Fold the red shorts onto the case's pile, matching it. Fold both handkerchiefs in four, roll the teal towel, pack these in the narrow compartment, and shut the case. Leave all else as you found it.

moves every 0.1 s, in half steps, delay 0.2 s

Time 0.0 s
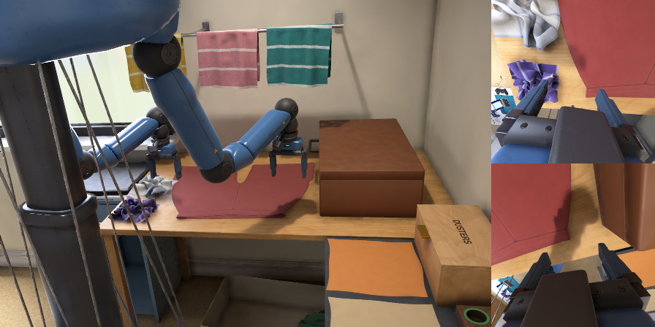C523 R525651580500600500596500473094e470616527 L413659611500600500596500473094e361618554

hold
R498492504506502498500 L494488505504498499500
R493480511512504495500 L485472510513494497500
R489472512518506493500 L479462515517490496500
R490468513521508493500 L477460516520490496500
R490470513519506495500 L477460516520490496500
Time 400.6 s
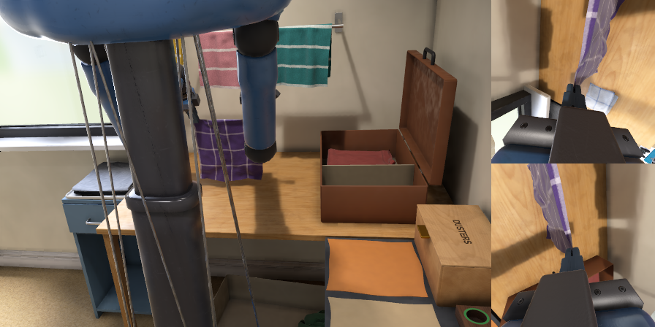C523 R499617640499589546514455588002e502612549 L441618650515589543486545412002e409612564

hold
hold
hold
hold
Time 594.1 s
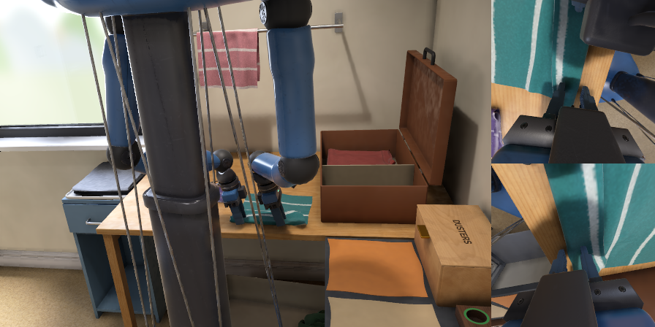C523 R517687563526597500516496599029e525604492 L482687570520598500485504401031e405603532

hold
L500502500
hold
hold
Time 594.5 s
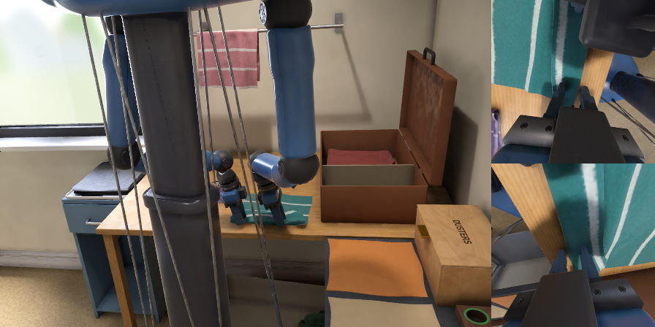C523 R517687563526597500516496599029e525604492 L482687570520598500485504401031e405603532

hold
hold
L500502500
R502502499
L500502500
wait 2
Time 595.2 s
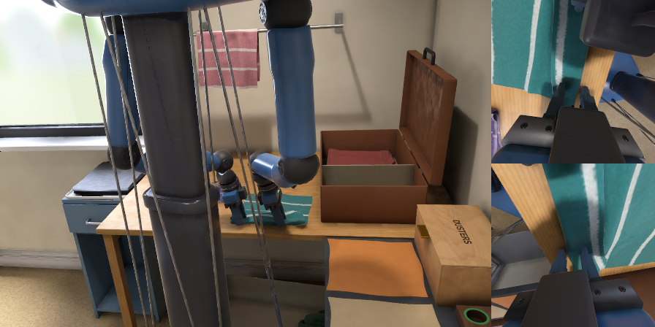C523 R517687563526597500515496599029e525604492 L482687570520598501485504401031e405603532

L501502502
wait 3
R500500500500500500497 L500502500500500500497
hold
R500502500
hold
L502502499498500501497
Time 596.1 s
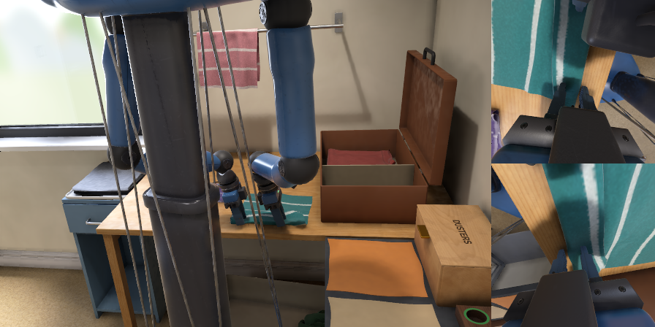C523 R517687563526597500515496599029e525604492 L482687570520598501485504401028e405603533

R502502499497500500497
L499502498500500500497
hold
R502502499500500500497 L502502499499500498497
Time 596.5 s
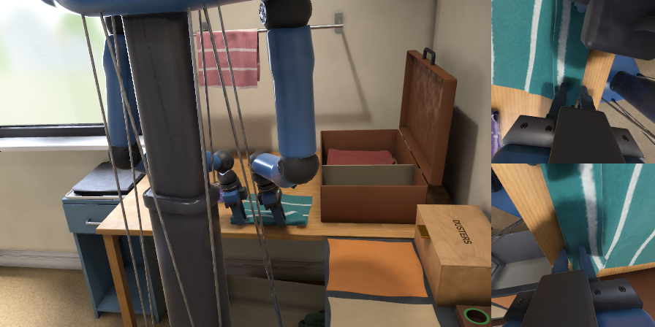C523 R517687563526597499515496599023e525604492 L482687570519598501485504401023e405603533

hold
R502504499500500500497 L500502500498500501497
hold
L500504500500500500500
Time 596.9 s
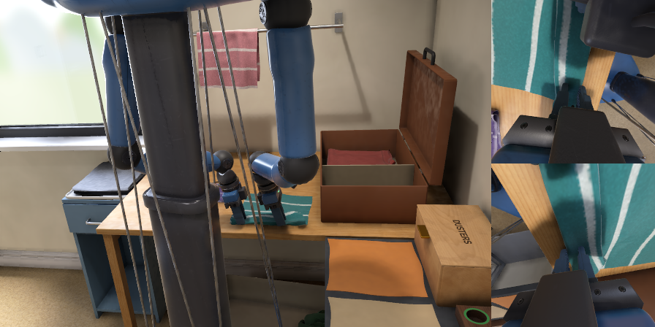C523 R517687563526597500515496599018e525604492 L482687570520598500485503401017e405603533

hold
R502502499497500500497 L499502498500500500497
hold
R500504500500500500497 L500502500500500500497
hold
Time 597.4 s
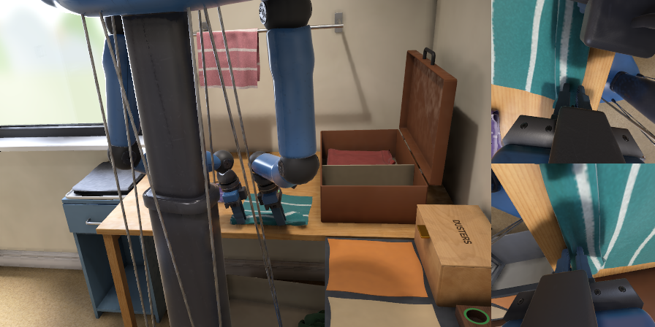C523 R517687563526597500515496599015e525604492 L482687570520598501485504401015e405603533

L500504500
hold
R500500500 L500500500
hold
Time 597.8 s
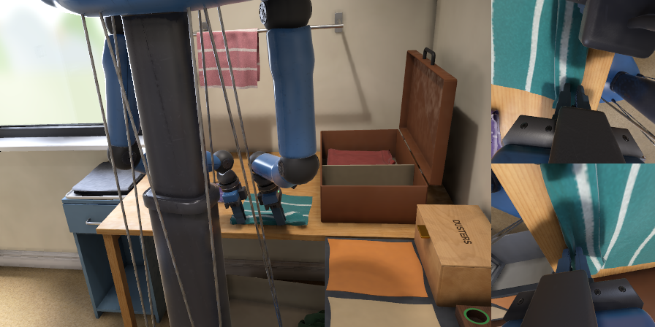C523 R517687563526597500515496599012e525604492 L482687570520598501485504401013e405603533

hold
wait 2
R501500502500500500497 L501500502500500500497
hold
R500498500 L500500500
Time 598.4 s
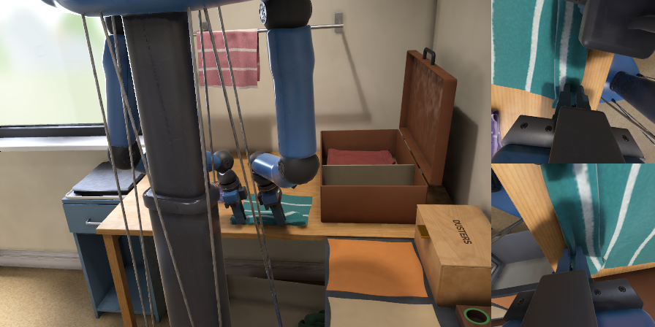C523 R517687563526597500515496599012e525604492 L482687570520598501485504401013e405603533

L500498500500500500497
R500500500
R500500500500500500497 L498502501500500500497
hold
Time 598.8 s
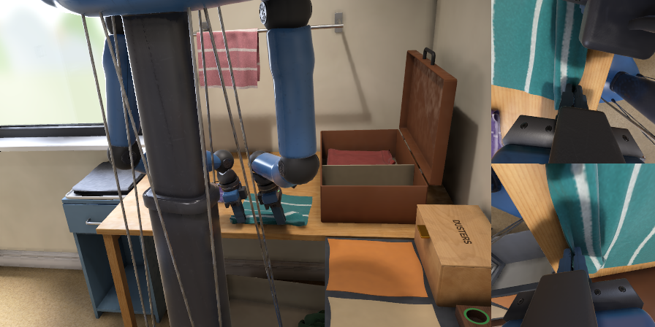C523 R517687563526597500515496599008e525604492 L483687570520598501485504401006e405603533

hold
hold
hold
R499496493 L497496490500500500507
R497490484 L493492479
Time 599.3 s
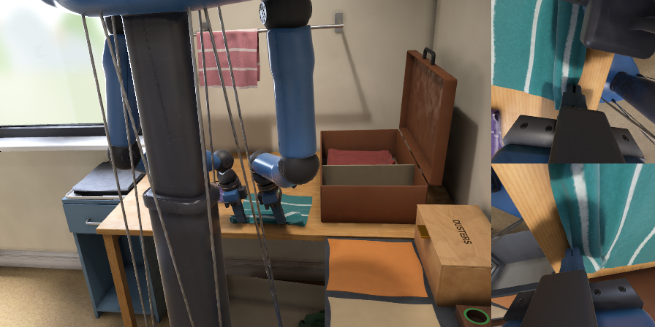C523 R517687563526597500515496599002e525604492 L482687570520598501485504401004e405603532

R493488479 L492490475
R495488478 L494488474498500501500
R496488480496500501500 L495488478497500503500
R496488485490500500500 L496488483493500501500
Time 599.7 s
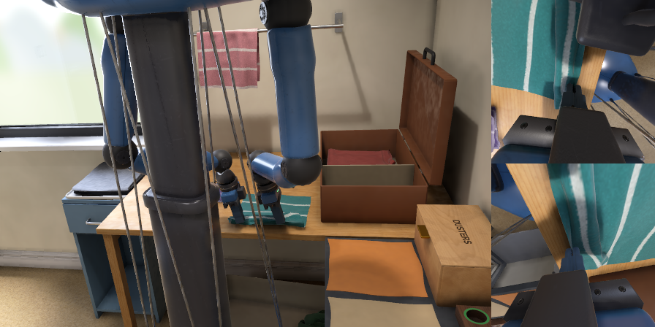C523 R516684559526597500515496599002e527603488 L481685565520598500485503401004e401602532

R498486491486500502500 L498486488486502502500
R499484498480500504500 L499486496480502504500
R500484503474500503500 L500484500474500506500
R501484502471500503500 L500484503471500506500
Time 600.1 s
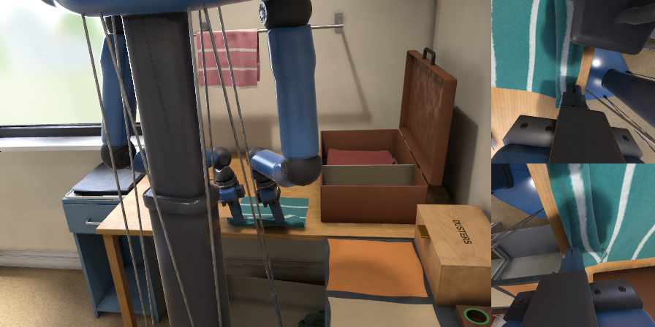C523 R515681557524596490515506599002e526604490 L481682562518598491484494401004e402602531

R501484504471500506500 L501484504471500506500
R501486507471502506500 L502486506471500506500
R502488509473502505500 L502490509473500505500
R502492512474500503500 L502492512474500503500
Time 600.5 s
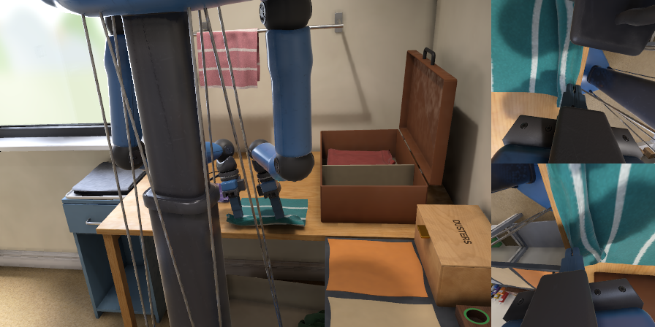C523 R515678558521593469515528595002e522605501 L481678563514594469485471405004e411604534

R502494514474500503500 L502494514475500505500
R503496516476500502500 L503496516477500506500
R503498516477500504500 L503498516477500504500
R503498516477500504500 L503498516477500504500
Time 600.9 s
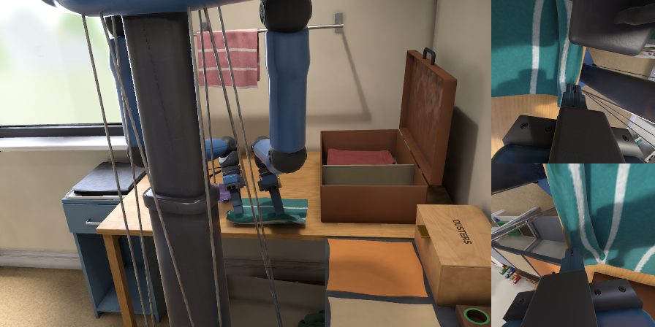C523 R516677561519585452514546587002e519604514 L481677566511587452486453413003e420605540

R503496516477500504500 L503496516477500504500
R503494516478500505500 L503494516478500505500
R500496510487500503500 L500496510487500503500
hold
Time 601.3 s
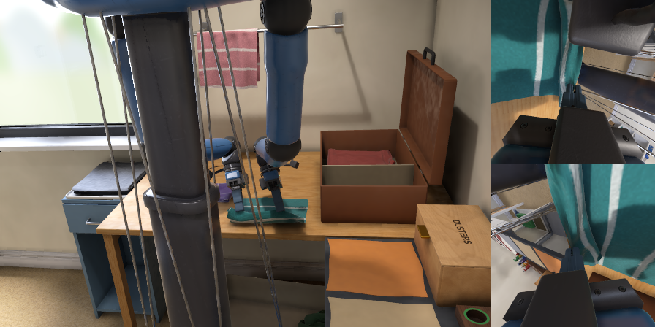C523 R516676565516576437512561578002e518601528 L482676570509577437488438422003e427604549

L500500500
hold
hold
R501500502
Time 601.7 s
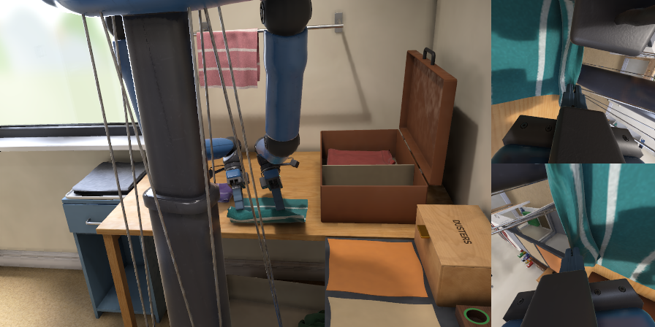C523 R516676565516575436512563577002e518601530 L482676570509576436488437423003e428604550

hold
R501490502e500490500 L500490500e500490500
R500476500e500476500 L499476498e500476500
R499464498e500464500 L499464498e501464502
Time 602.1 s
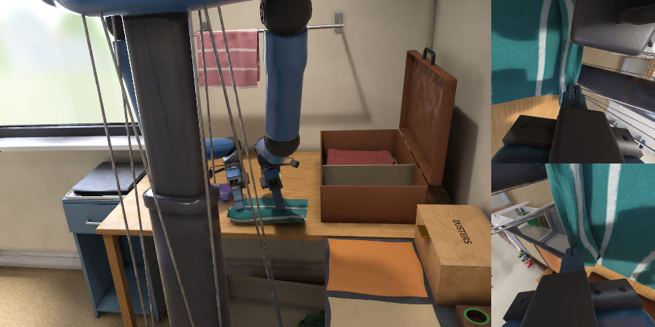C523 R517675565516575436512563577002e518600530 L482675570509576436488437423003e428603550

R499464498e500462500 L500464500e501462502
R500474497e500472500 L500474500e501472502
R500490500
hold
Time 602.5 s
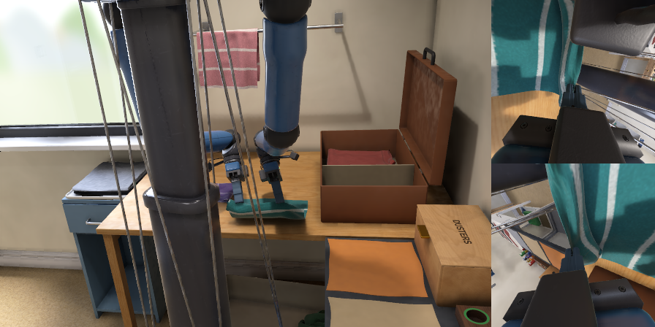C523 R516668565516575436512563577002e518593530 L482668570509576436488437423003e428596550

hold
hold
hold
R502500506 L502500506
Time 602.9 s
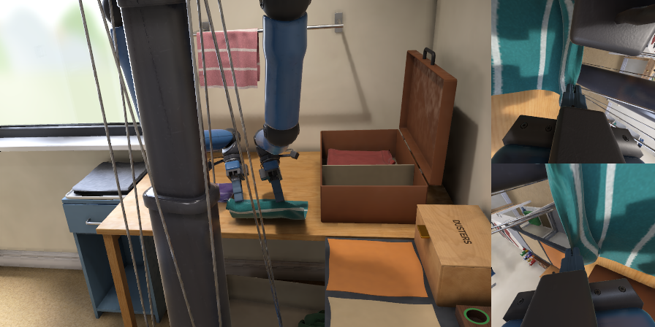C523 R516668565516575436512563577002e518593530 L482668570509576436488437423003e428596550

R504500515 L503500516
R504502520 L504502520
R504504520 L504502520
R504502520 L504500520
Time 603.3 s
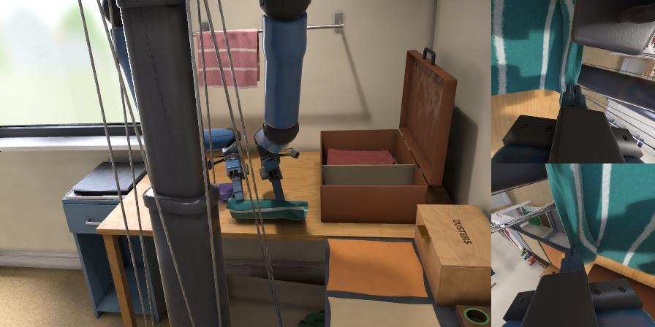C523 R517668568516575436512563577002e518591533 L482669573509576436488437423003e430596552

R503500516 L503500519500502500500
R501500517 L504502517
R503502516500498500500 L504502517
R502500512 L500500510
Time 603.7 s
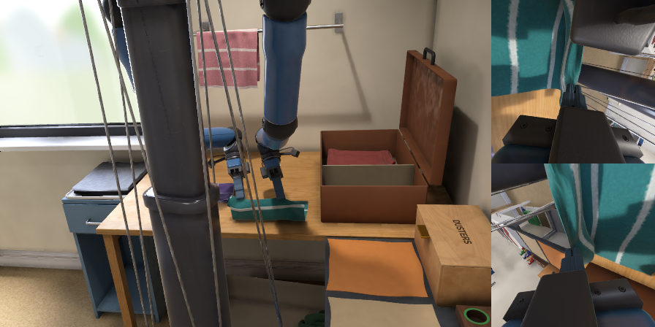C523 R518669572516575436512563577002e517589538 L483669577509576436487437423003e432595556

hold
R500500500
hold
hold
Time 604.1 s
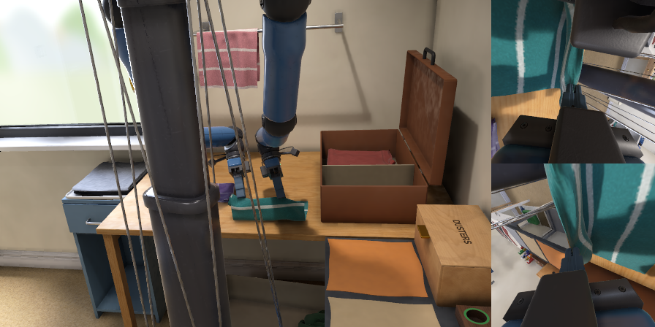C523 R518669573516575436512563577002e517589540 L483669579509576436487437423003e433595557

hold
R499498493 L501500494
R497498487 L498500488
R497500484 L497498484
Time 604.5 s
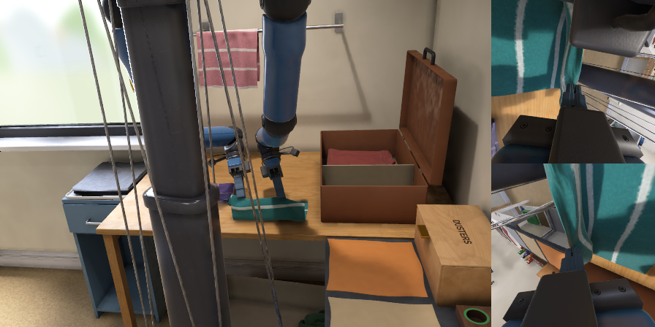C523 R518669573516575436512563577002e517589539 L483669578509576436487437423003e433595557

R497498484 L497498481
R497498484501502502500 L496498483500498500500
R497498484 L498498486
R497498484 L498500486
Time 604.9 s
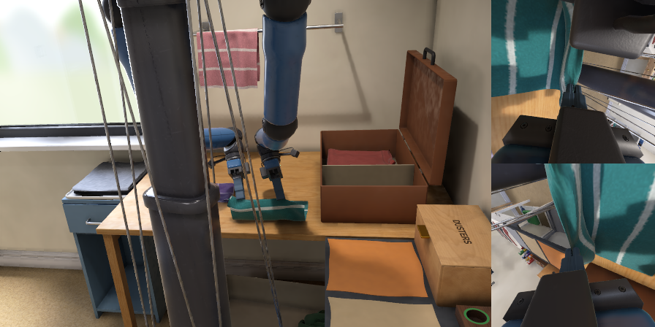C523 R517669569515576436512562577002e517591535 L482669574509577436488437423003e431595554

R496498485 L498500486
R498500491 L498498491
hold
hold
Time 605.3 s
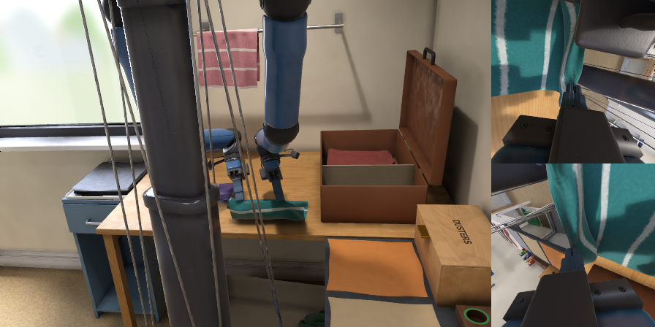C523 R517669567515576436512562577002e518592531 L482669572509576436488437423003e429596552

L500500500
L500502500
R500508500e499510498 L500510500e499510498
R500520500e499522498 L500520500e499522498
R500526500e499528498 L499524498e497528497
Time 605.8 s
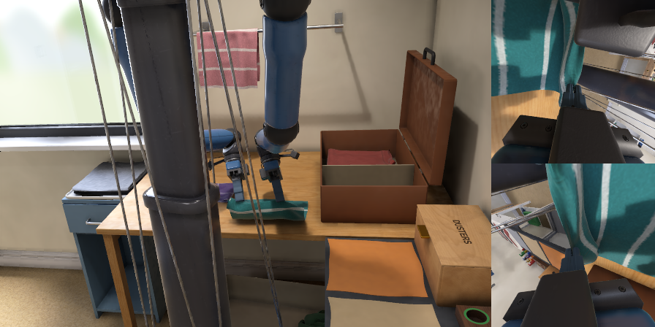C523 R517670567515576436512563577002e518593532 L482670572509576436488437423003e429597552

R500518500e499520498 L500518500e497520497
hold
hold
hold
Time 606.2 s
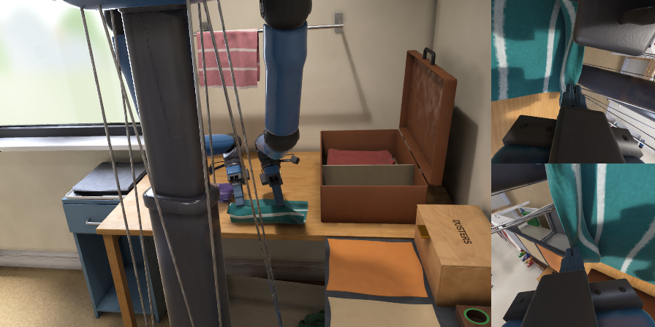C523 R517673567515576436512563577002e518597531 L482673572509576436488437423003e429601551

hold
hold
R502502506 L501500504
R502502512499500498500 L502502512
R502502514 L502502514
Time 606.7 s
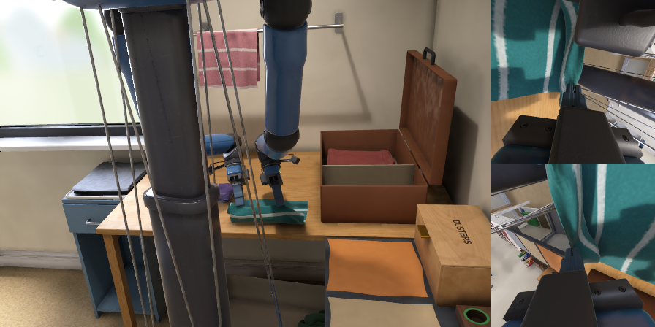C523 R517674567515575436512563577002e518597532 L482674572509576436488437423003e429601552

R502502514 L503502513
R503502513497500500500 L502502512497500500500
R503504513 L502504512
R502506514 L502506514500500500500
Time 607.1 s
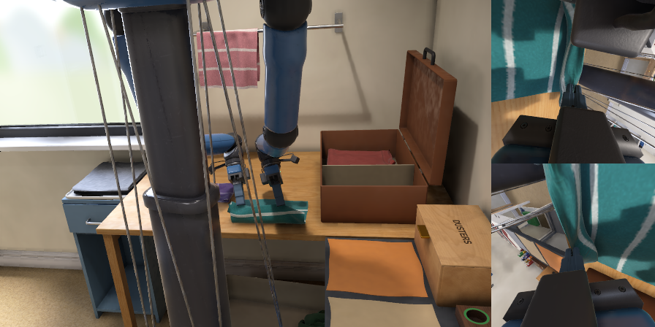C523 R517674570516575436513563576002e517595537 L483674575509576436488437423003e431600555

R503508516503500500500 L502508514503500500500
R504510515504500499500 L502508514
R502510514 L503510516504502499500
R502510514504500499500 L503512516
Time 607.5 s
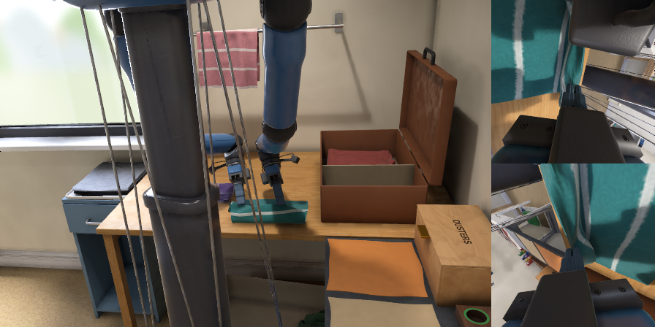C523 R518676573516575436513563577002e517593541 L483676578509576436488437423003e433599558

R502512514506500501500 L503512513504500499500
R502514514507500499500 L503512513507498499500
R503514513509500498500 L503514513510500500500
R502514512509500498500 L502514512510500500500
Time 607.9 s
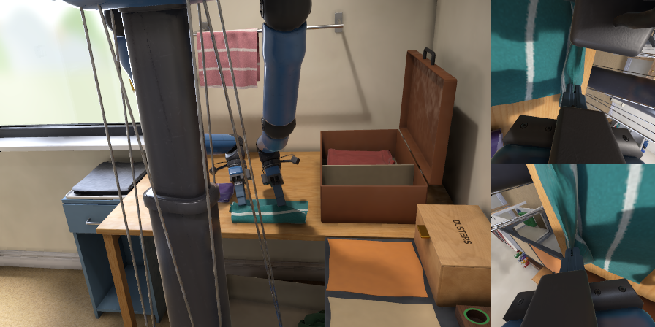C523 R518678576516577438513560579002e517591545 L484678581510578438487440421003e434599559

R502514512510500500500 L502514512510500497500
R503514513512500498500 L502516512510500497500
R502514512512500498500 L502514512510500500500
R501510507 L501508507
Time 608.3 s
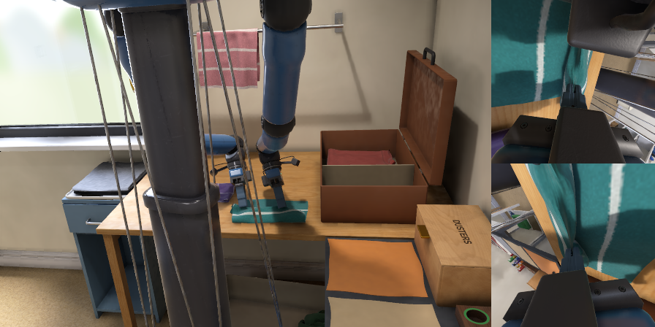C523 R519682579517581444513554583002e517591545 L484682584511582444487446417003e434599559

hold
L500500500502500499500
hold
hold
